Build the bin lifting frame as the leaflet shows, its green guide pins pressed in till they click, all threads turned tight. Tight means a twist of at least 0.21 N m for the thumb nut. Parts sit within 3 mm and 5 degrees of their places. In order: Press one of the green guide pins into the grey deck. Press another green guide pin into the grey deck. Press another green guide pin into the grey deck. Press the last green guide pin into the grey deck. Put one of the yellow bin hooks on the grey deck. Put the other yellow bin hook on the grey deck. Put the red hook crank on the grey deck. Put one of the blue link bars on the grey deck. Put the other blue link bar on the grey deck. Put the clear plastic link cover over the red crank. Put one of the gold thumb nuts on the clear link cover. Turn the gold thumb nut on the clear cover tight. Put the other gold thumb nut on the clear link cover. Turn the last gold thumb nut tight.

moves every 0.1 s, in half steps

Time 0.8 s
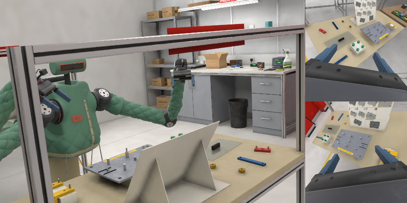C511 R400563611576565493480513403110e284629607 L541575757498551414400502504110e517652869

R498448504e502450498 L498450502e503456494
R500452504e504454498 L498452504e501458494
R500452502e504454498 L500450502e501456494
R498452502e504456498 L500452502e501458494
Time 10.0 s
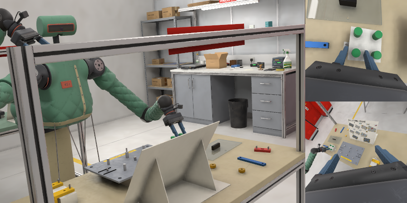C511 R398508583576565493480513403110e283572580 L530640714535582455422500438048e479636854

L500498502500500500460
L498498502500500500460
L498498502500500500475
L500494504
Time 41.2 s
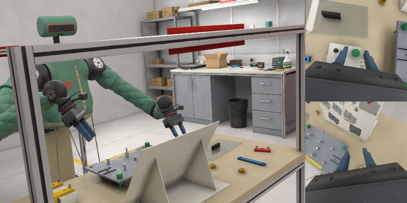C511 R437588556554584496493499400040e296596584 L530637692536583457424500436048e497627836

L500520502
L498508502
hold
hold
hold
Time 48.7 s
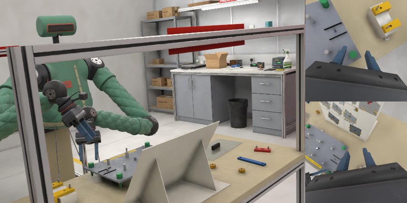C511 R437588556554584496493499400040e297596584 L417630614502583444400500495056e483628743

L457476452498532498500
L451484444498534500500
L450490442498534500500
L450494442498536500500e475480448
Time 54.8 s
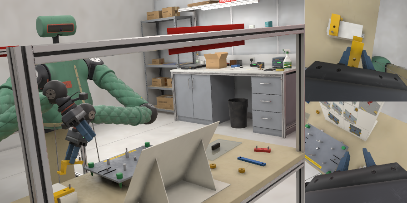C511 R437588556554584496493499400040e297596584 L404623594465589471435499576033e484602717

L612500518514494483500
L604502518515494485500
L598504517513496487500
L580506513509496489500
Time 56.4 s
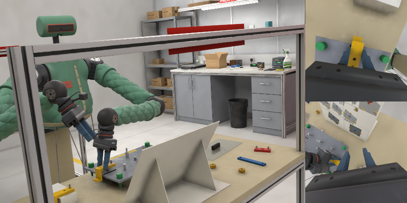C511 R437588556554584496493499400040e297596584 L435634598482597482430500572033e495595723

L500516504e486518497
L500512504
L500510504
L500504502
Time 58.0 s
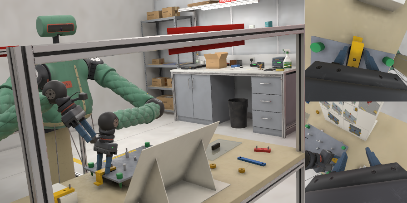C511 R437589556554584495491500400056e296596584 L435638598482597482430500572050e494598724

R486498503500516500500 L505454506500498500500
R480504502500526498500e489512509 L527438512498488500500
R474510500500534498500e483514512 L556436521496478502500
R472514501500538500500e483512510 L581446531496474504500
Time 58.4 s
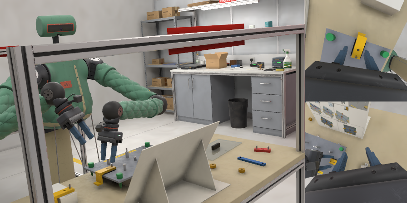C511 R432591555553584484471500404056e292597586 L444626600483596478423501564050e498594728

R472514501498540500500 L596462535496472504500
R472516501498540500500 L602474537494470505500
R472518499500538500500 L604480539494470503500
R472518501500538500500 L604486539494470503500
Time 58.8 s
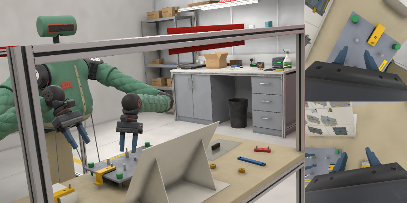C511 R427594555547583471448500415056e287597587 L463622607485595472412500548050e508593741

R472520501500540500500 L606492538494470503500
R472520501500540500500 L606496538494470503500
R474520500500540500500 L606496540494470503500e517512555
R474520502500538502500 L606498540494470501500
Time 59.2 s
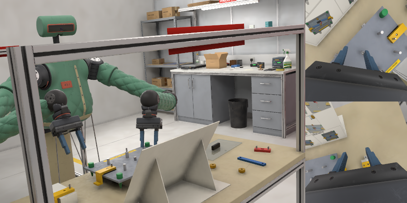C511 R421600555535583458423500437056e285600589 L489621616491593465403500524050e514594756

R472522503500538502500e517530510 L606500538494470501500
R472522501498540500500 L610502540494468501500
R474522502498540500500e512506499 L608504540494470501500
R474522502500540500500e503476486 L606504540494470499500
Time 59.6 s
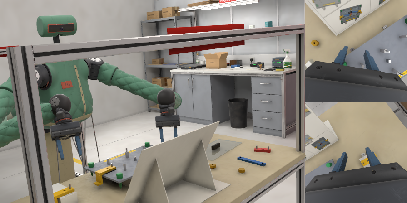C511 R416605554521583449408500462056e286603591 L512622624499591459400500501050e518595769

R472522503500540500500e498458478 L608504540494470499500
R474522502500540500500e502456478 L608506540494470499500
R474522502500540502500e510462479 L608506540494468499500
R476522504500538500500e514468481 L608510540494468499500
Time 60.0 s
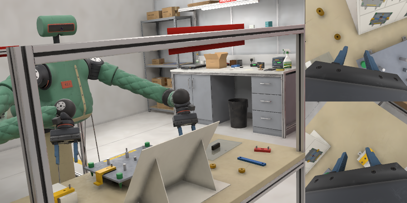C511 R410611554505583445400500491056e284593586 L536624632510590457402500478050e520595779

R476524504500538500500e516472482 L608512542494470499500
R476526504500540500500e520476482 L608510542494470497500
R476524504500540500500e525478484 L608508542494470497500
R478524506500538500500e527484485 L604512541494470497500
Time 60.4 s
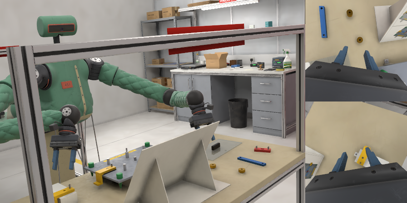C511 R406616555491583445401500516056e285585583 L556627639519588456408500460050e521596786

R478524504500540500500e529484485 L610510542494468497500
R480526506500540500500e531486485 L606514542496470496500
R480526506500538500500e531488487 L606514542495470494500
R482526506500538500500e533488487 L604514541493470495500
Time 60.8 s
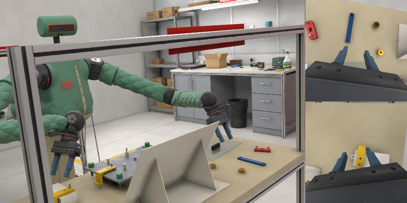C511 R402623555476583450410500544056e288580580 L580630647531586459420500440050e522595790

R483526508500538500500e531488487 L604516541493470495500
R487524507500536500500e533494489 L606518542495468494500
R489522507500534502500e533500491 L604518543495468494500
R491516507500526500500e530502493 L604520543495470494500
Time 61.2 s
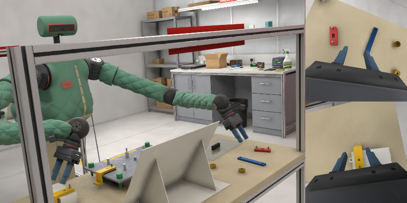C511 R399629556461583459427500569056e292577578 L606636657544583465438499422050e522595789

R494508505500516500500e522500494 L604520543497470494500
R496502504500508500500e518504496 L596520541497472494500
Re516510499 L586520536497474494500
L561518529497480494500
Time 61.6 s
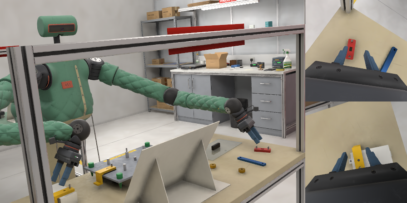C511 R398631557459583461431500573056e293576577 L626641665553581473455500411050e522593783

L538512519498488496500
L519504510500494498500
hold
hold
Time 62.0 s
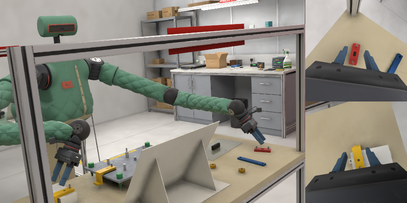C511 R398631557459583461431500572056e293576577 L630642666555580475458500409050e522593781

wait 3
L498496502
hold
L498496502
hold
hold
R500510502
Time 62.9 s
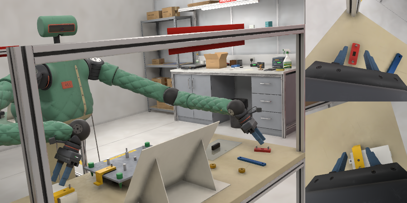C511 R398631557459583461431500572056e293576577 L630642666555580475458500409050e522593780

R502524504
R502534504
R500536504
R498530504
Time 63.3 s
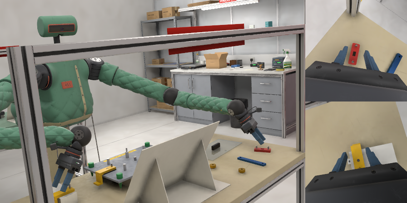C511 R399637557459583461431500573056e294579578 L630642666555580475458500409050e522593780

R498520504
R500506502
hold
hold
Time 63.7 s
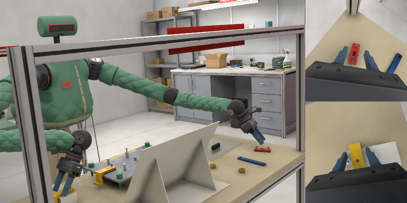C511 R399641557459583461431500572056e294580578 L630642666555580475458500409050e522593781

hold
R498496502500500500460
R498496502500500500460
R500496502500500500460
R500496504500500500467
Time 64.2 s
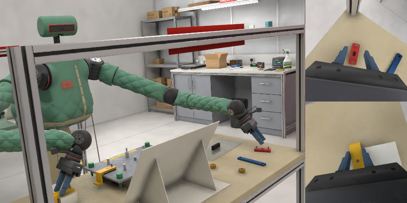C511 R398641557459583461431500572033e294580578 L630642666555580475458500409050e522593780

hold
hold
R498488502
R498472502
R500454502
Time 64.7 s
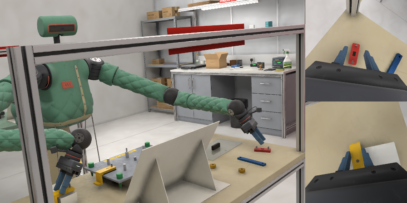C511 R398639557459583461431500572033e294579578 L630642666555580475458500409050e522593781

R500438504
R505436508500492500500
R515442515500478500500
R526452524500468500500
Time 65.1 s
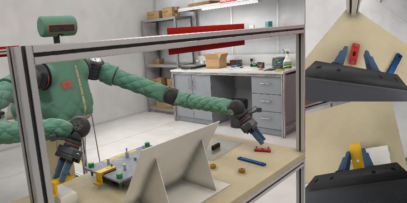C511 R399628557461583460428500569033e294575577 L630642666555580475458500409050e522593781

R533458531500464500500
R540462537498464500500
R544468540498462500500
R544474540500462500500
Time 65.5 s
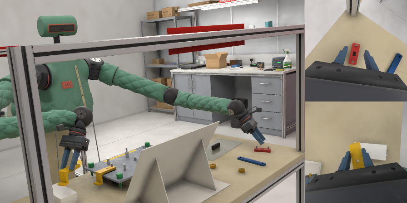C511 R408619565475583450410500544033e296574576 L630642666555580475458500409050e522593780

R544476542500462500500e531498493
R544478544500464500500e530502493
R548478544500462500500
R546482546500462500500
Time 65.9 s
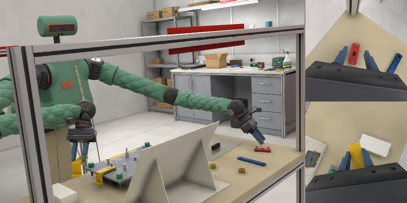C511 R418615573490583445402500517033e301574575 L630642666555580475458500409050e521593780

R546482546500462500500
R549482548500462500500
R548484546500462498500
R547486548500460498500
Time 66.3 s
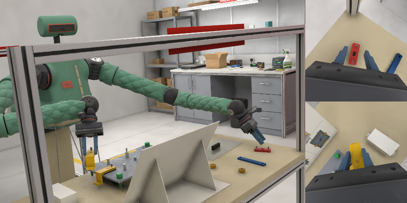C511 R428613582504583444400500493033e306575574 L630642666555580475458500409050e521593780

R547488548500462500500
R547488548500462500500
R549488550500462500500e538504496
R547490548500462500500
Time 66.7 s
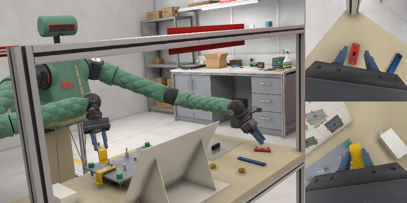C511 R438611591520583448407500464033e311575574 L630642666555580475458500409050e521593780

R547490550500462500500
R547492550500462498500
R547492550500462498500
R545492550500464500500
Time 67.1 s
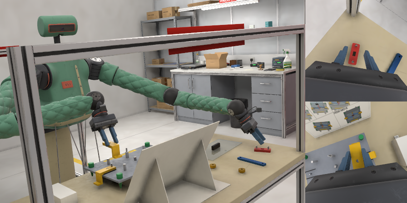C511 R450610603536583456423500437033e317577573 L630642666555580475458500409050e521593780

R545494550500464500500
R545496550500462500500e538504500
R547496552500460500500
R545496552500462500500
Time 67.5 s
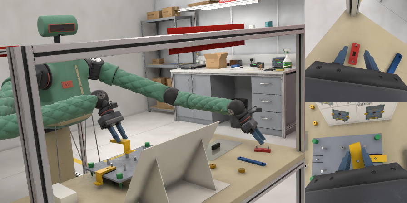C511 R459610612544583466440499420033e323577573 L630642666555580475458500409050e521593780

R545496552502462498500
R545498554502462498500
R543498552500462500500
R543500554500462500500e549506504
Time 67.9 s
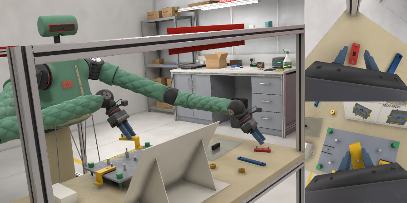C511 R470610624553583483469500405033e331579574 L630642666555580475458500409050e521593781

R543502550500462500500e547504504
R543502552500460498500e547508506
R543502552500462498500e549508508
R541506550500462500500
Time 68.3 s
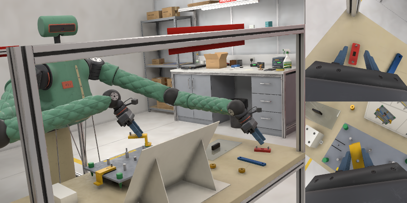C511 R480611634556583498497500400033e339580575 L630642666555580475458500409050e522593781

R541506552500462500500
R541508550500462500500
R539510549500462500500
R537512549502462500500
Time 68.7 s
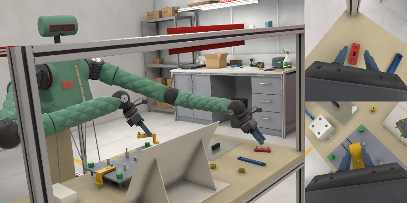C511 R488613644554583512522500402033e349581576 L630642666555580475458500409050e521593781

R537516549502464500500
R537518549500462498500
R534522547500462498500e556510517
R530524543500464500500
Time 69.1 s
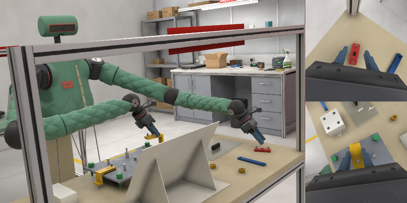C511 R497619655548583529552500414033e360583579 L630642666555580475458500409050e522593781

R526526538500468500500
R521522530500472500500
R512516519500480500500
R505508512500488498500
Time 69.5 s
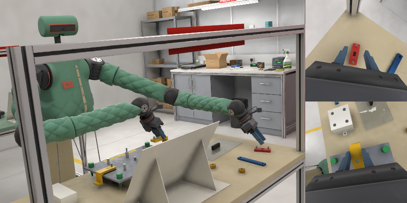C511 R502624661541583538568500427033e367585582 L630642666554580475458500409050e522593781

hold
hold
hold
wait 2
R496498498
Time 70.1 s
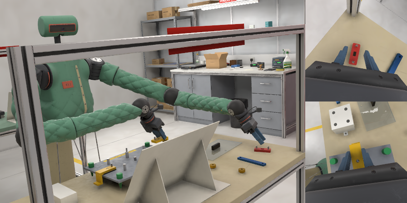C511 R503625662541583539569500428033e368586583 L630642666555580475458500409050e522593781

hold
hold
hold
R498506498 L496508500
